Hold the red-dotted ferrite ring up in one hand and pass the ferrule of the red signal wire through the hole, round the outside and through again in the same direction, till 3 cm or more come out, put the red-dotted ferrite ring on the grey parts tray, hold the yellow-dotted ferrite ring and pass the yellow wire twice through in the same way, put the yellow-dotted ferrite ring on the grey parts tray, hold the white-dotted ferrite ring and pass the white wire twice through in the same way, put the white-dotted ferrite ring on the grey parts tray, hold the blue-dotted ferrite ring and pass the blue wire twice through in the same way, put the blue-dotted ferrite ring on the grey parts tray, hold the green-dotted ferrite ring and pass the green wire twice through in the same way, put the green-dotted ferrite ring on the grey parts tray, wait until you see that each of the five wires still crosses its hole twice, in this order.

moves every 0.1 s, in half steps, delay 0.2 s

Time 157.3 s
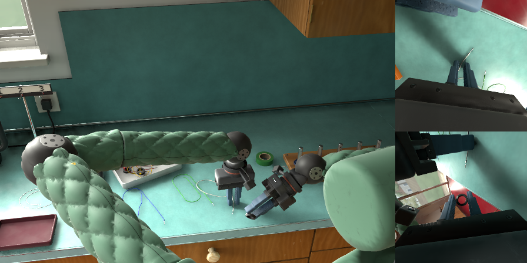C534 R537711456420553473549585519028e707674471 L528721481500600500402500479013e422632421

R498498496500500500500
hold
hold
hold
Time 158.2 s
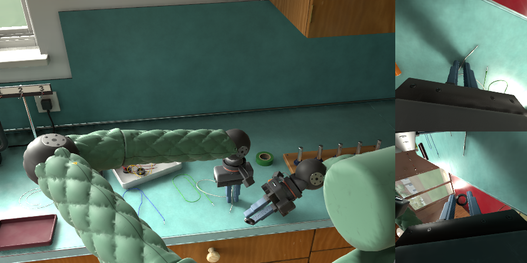C534 R536711452419551471548586515028e706675471 L528721483499600500402500479013e423632421

hold
R503498500 L504496501501498498500
R510498501 L515498505501496498500
R520498504 L523498510500496500500e528502526
R527498505 L528498516500494500500
R529498506 L523498522500494500500
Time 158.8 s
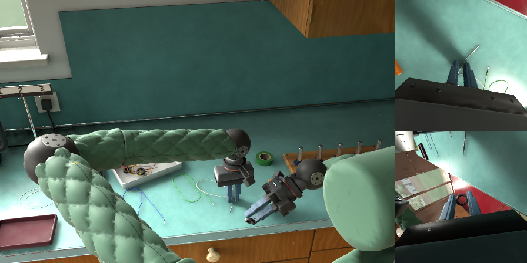C534 R537711453419551471548586515028e707675471 L529721483500600500402500478013e423632422

R524498502 L512498526501494498500
R514496502 L503498527501496498500
R504496498 L500498524500496500500
L499498520
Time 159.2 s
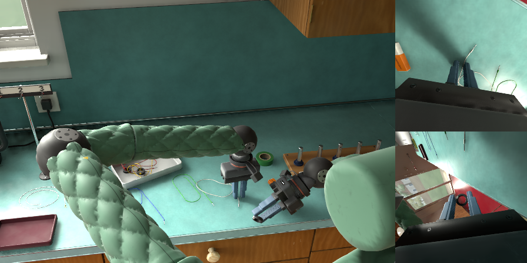C534 R543711454419551471548586515028e713675467 L533721488500600500403500474013e428632426

L498498509500498500500
hold
hold
L494492498501502498500
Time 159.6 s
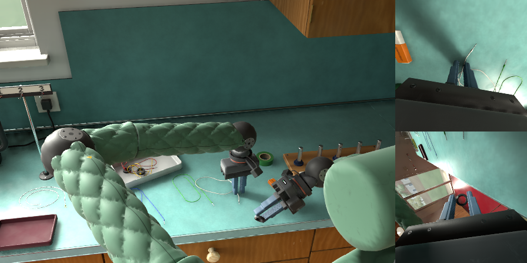C534 R543711454419551471548586515028e714675466 L533721492500600500404500472013e430633428

L489488501500504500500
L484488513502504501500
L486494522
R500498497 L488496529e508510509
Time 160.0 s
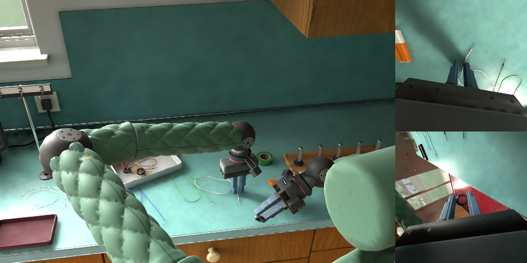C534 R544711454419551471548586515028e714675466 L533721493500600500404500473013e429632427

L489498528e509510511
L492500519e508510509
L495504506e506512508
Le505512507
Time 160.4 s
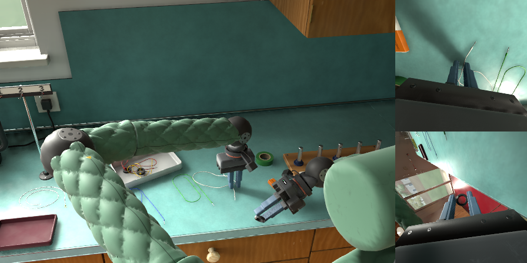C534 R544711454419551471548586515028e714675466 L530720498500600501403500474013e430632428

L498500499
hold
L500498497500500500487
hold
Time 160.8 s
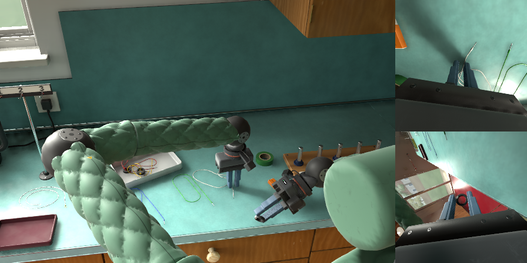C534 R544711454419551471548586515028e714675466 L530721500500600501403500474013e430633428

hold
hold
hold
hold
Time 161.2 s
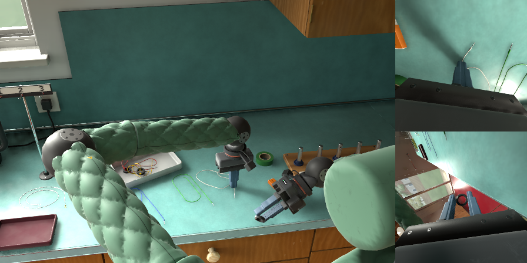C534 R544711454419551471548586515028e714675466 L530721500500600500403500474000e430633428

L498494499501500498500
L501484498502500494500
L501470498502502489500
L497460497506504481500e474508478
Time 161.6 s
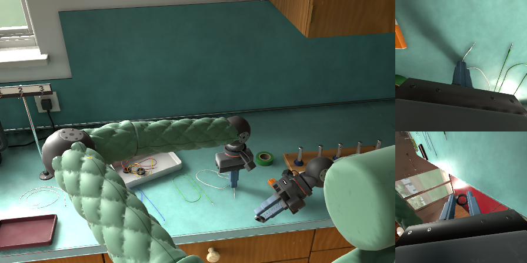C534 R544711454419551471548586515028e714675466 L530721500500600501403500474000e430633428

R496498499 L493456496508506475500
R488498505 L488460495510506469500
R477496512500498500500 L485468495510506467500
R462498526500496500500 L480474496509508465500
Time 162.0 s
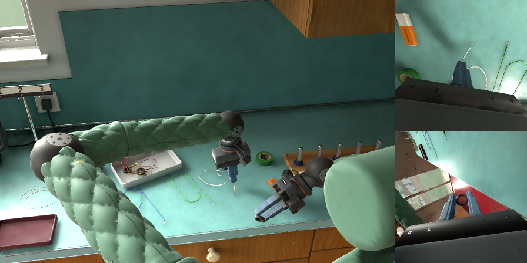C534 R544711454419551471548586515028e714675466 L529714500512599504404512477000e424633422

R450498536500496500500e444512534 L481476494509508465500
R440500546500494500500 L480474496510508464500
R434498549502494501500 L481474494510506467500
R437498546502494501500 L481474494510506469500e467548459
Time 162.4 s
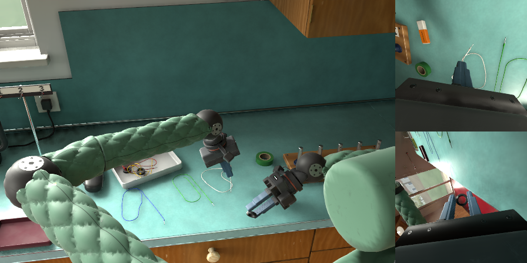C534 R537711460419550469548586516028e707677471 L526708499535593509408536483000e412642411

R445498540 L484476494509504474500e475538465
R458496530500498500500 L488482495507504480500
R472500521500498500500 L494490495503504487500
R488494511 L498490499501502493500
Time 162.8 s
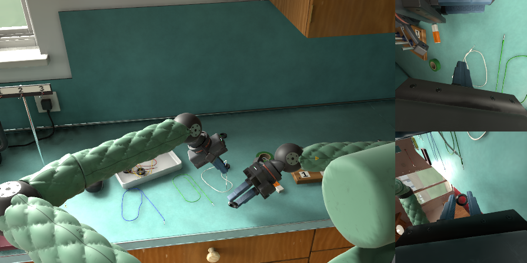C534 R526711469421550466547586518028e694679478 L523704499553584512417554489000e404650401

hold
L503496497
R501498498
hold
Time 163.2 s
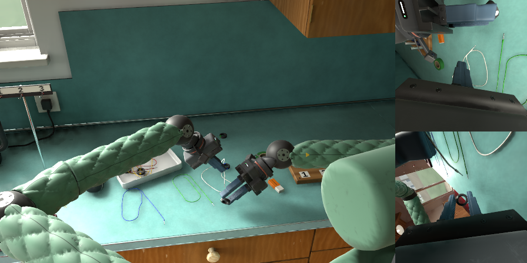C534 R520711473421550465547586519028e689680479 L521703498560579513422562492000e402653398

L501498498
R503498500 L503500500
L504500498
L504498498
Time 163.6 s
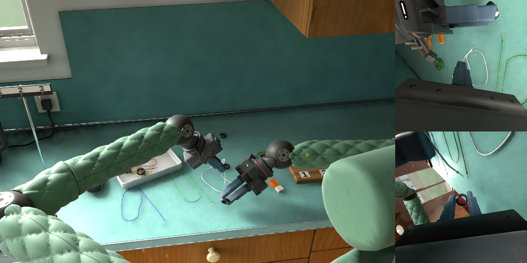C534 R520711473421550465547586519028e689681480 L521702498560579513422562492000e402653398

hold
hold
hold
hold
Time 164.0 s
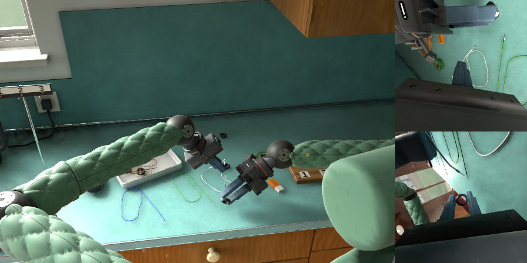C534 R520711473421550465547586519028e690681479 L522703498560579513422562492000e402653399

hold
hold
R515496495 L511504493498496509500
R533494489 L523512488494494519500
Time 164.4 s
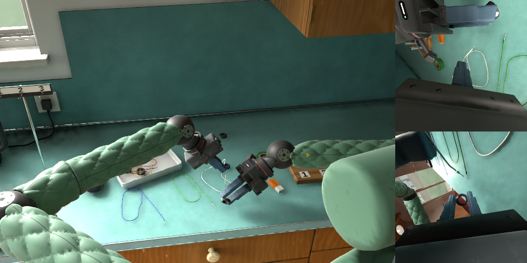C534 R520711473421550465547586519028e690681479 L522703498560579513422562492000e402653399

R557492486 L537518484492492528500
R575492480 L544524482490492533500
R588492478 L544524482488490535500e558450571
R593490474 L543524481487490536500e562450572
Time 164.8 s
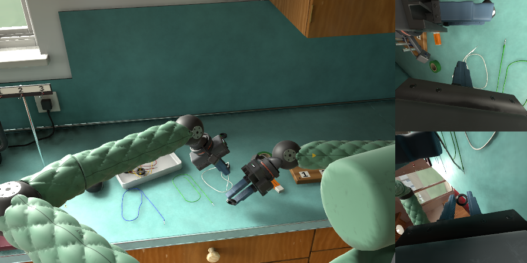C534 R526711471421550465547586519028e696680476 L525705497551585512416552487000e406648404

R590490475 L538522480487490536500e569454573
R580492477 L538524480487490536500e578458575
R561494481 L537522482490490536500
R542494488 L535522480490490533500
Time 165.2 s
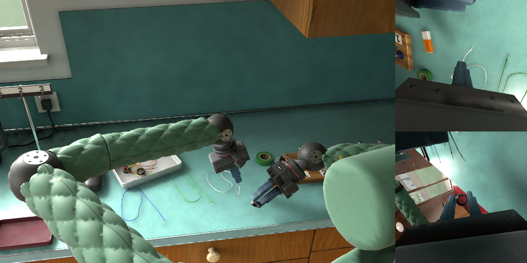C534 R545709467421550466547586519028e713678466 L534711493528596507407528478000e417637417

R519496493 L528524479492492528500
R504498495 L521526481494494519500
L513526482
L506524484497500503524
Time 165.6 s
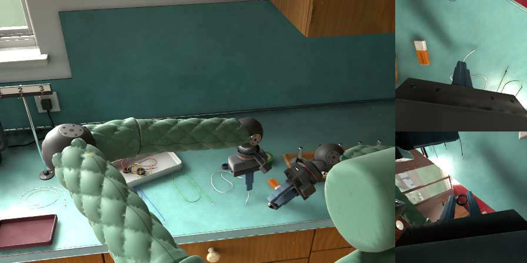C534 R555709465421550465546587519028e721677459 L541716490504600502405505470000e432630429

L500514487500500500500
hold
hold
L498498499
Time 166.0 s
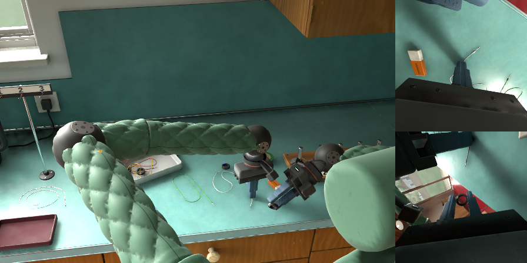C534 R554709464421550465547586519028e721677459 L543721487500600500405500469004e435631432

R498498499
hold
L498490499
R500496497 L498480499
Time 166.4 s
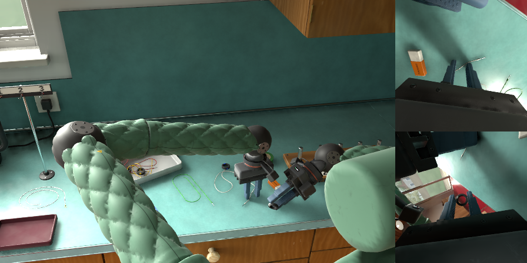C534 R554709464421550465547586519028e721678459 L543721487500600500405500469024e435631432

L496470505
L495466512e507488504
L495470515
L494478513
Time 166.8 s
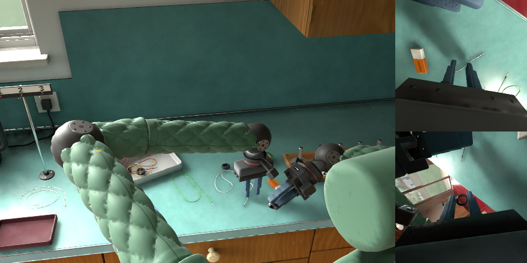C534 R555709465421550465547586519028e722677459 L543718488500600500405500469024e435629431

L495488506
R497498497
hold
L500498497
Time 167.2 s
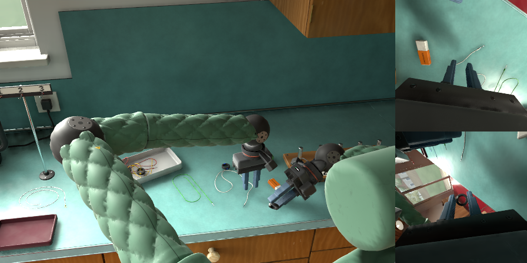C534 R555709465421550465547587519028e722677459 L542714491500600500405500469024e435627431

hold
hold
L497496497
R497496497 L495496496
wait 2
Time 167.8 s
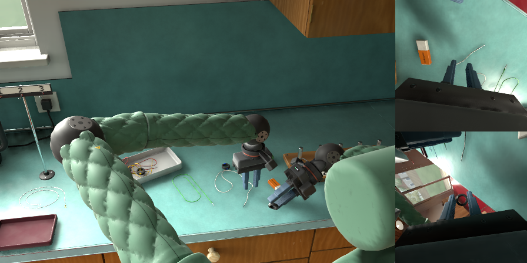C534 R555709465421550465547587519028e721677459 L542714491500600500405500469024e435627431

R498498496
hold
L500498500500506500500
L499500502500520500500
L500502503500530500497
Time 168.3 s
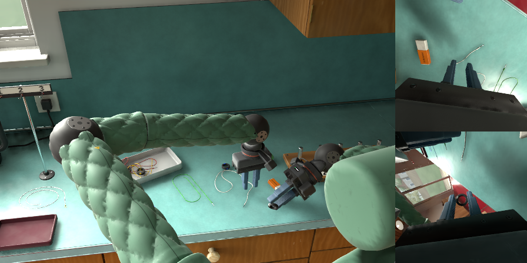C534 R554709464421550465547587519028e721677459 L542714491500600500405500469024e435627430

L500502506500536500500
L500500506500538500500e509514511
L500500506500540500500
L500500506500540500500
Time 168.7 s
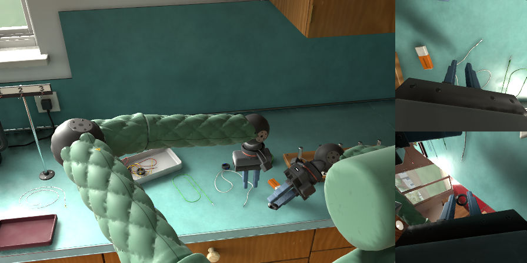C534 R554709464421550465547586519028e721677459 L542715492500600500400500490021e435629431

L500502506500540500500
L500502506500538500497e508512509
L500500506500538500497
L500500506502538501500
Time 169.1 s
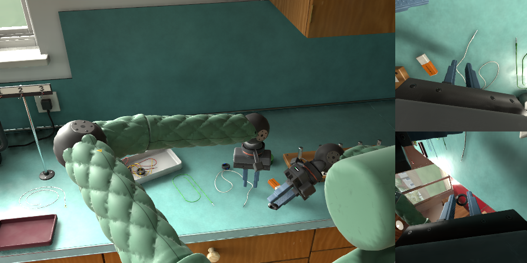C534 R554709464421550465547586519028e721677459 L543715494500600500402500519021e436630432

L500500503502534501500
L500500503500526500500
hold
L498498499500504500500
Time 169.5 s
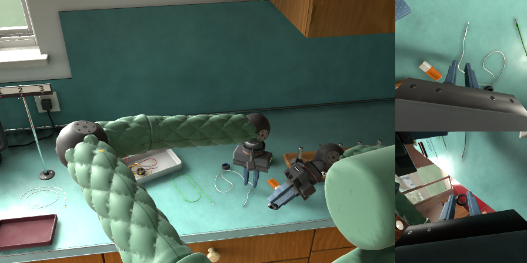C534 R554709464421550465547586519028e721677459 L543716495499600500410499543018e436631433

hold
hold
L498506496501500498497
L498516496501500498495
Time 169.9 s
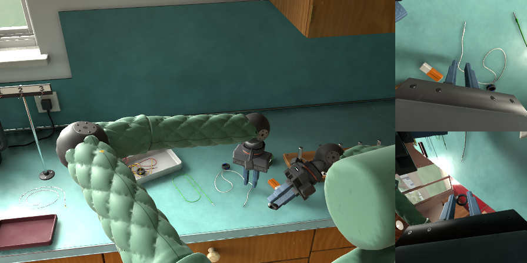C534 R554709464421550465547586519028e721677459 L543716495499600500411500546018e437632433

L498522496
L500518497e511510509
L500510497e509508508
R498494496
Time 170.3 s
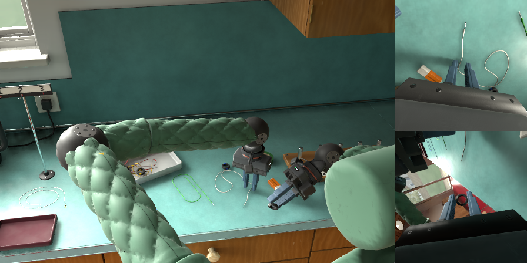C534 R554709464421550465547586519028e721677459 L543720495500600500411500546018e436634433

R491482495501502498500 L500496497500500500487
R482468493501504498500
R471448491500508500500e478476523 L497498497
R461432487500512500500 L497496497
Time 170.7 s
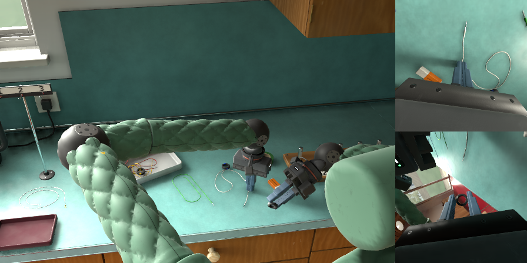C534 R553707464421551466547586519028e721677460 L543721495500600500411500546000e437634433

R454420487502514501500 L500484497498500496500
R451416487502516501500 L501470496496502489500
R455430488500520500500 L501460496492504482500
R461452490500522500500 L501456496488506477500
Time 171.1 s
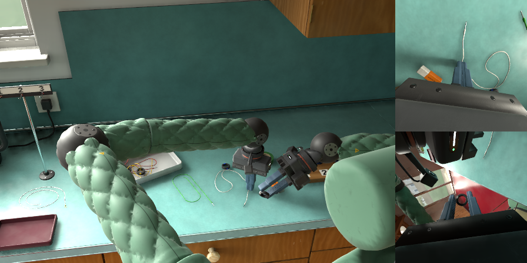C534 R546693463418551473548586515028e716669465 L543719495502600499411502546000e436634433

R479496500500522500500 L503464497487508473500
R495538506500522500500 L501474498485510469500
R510574513500522500500e512524489 L500478500483510467500e479550487
R515588516500520500500 L500480497485510469500
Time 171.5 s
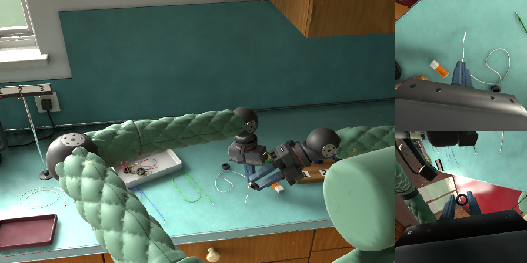C534 R539688462415551486550586507028e712661469 L544712495518598490416521549000e431637430

R504588520500522500500 L497478497485508469500
R486578525500524500500 L498478496483508467500
R457546529503524500500 L497480497485508471500
R441514529503522500500e436552532 L497484497487508475500
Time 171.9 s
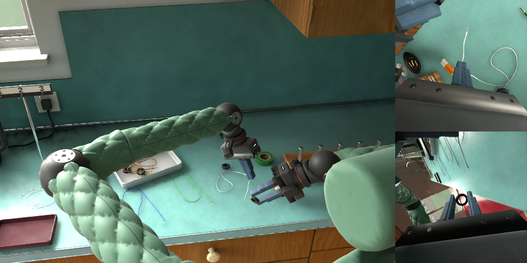C534 R541703466414550496550586500028e714668467 L544708495536591479425542551000e426646426

R442496521501518498500 L497486497490506481500
R457492516500512500500 L500488497493504486500
R476492506
L503494497500500497500
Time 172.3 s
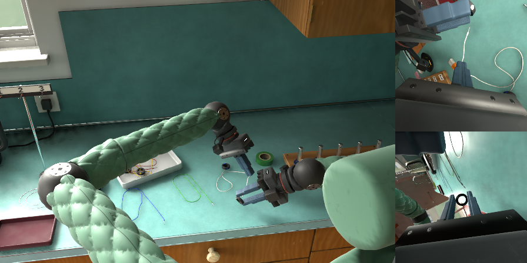C534 R531709472415551511550586492028e704679472 L543705495551580468437560550000e424655425

hold
R500498497
hold
hold
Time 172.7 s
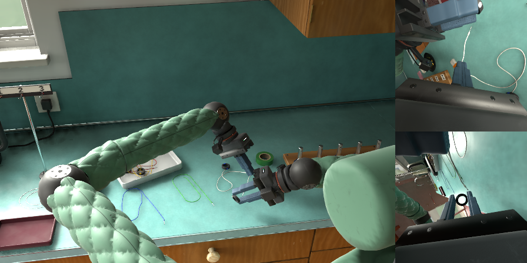C534 R529708473414550512550586492028e701681473 L544704495552579467439562549000e424656425

hold
hold
hold
hold
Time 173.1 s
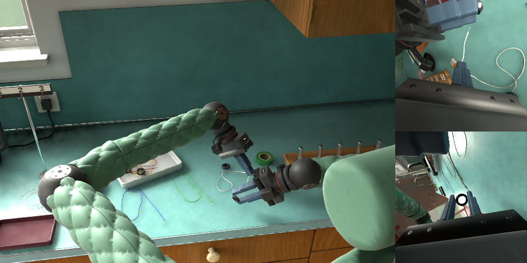C534 R529709473414550512550586492028e701681473 L543705495552579467439562549000e424656425

hold
R508508499
R517516504
R522516514
